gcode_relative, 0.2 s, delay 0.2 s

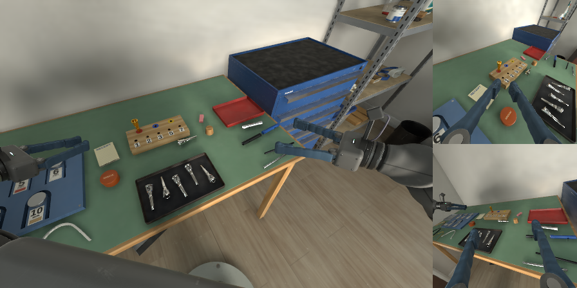R 466 -120 225, 42 88 -23, 89 -45 -11, 124. L 358 483 176, 86 -27 -44, -31 -95 -2, 20. Camera 96 15 574, 64 12 -75, 19 -98 0

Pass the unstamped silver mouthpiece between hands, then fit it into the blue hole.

T2 G91 G1 X30.3 Y-33.5 Z-6.3 A2.5 B2.9 C-2.8 S19.3
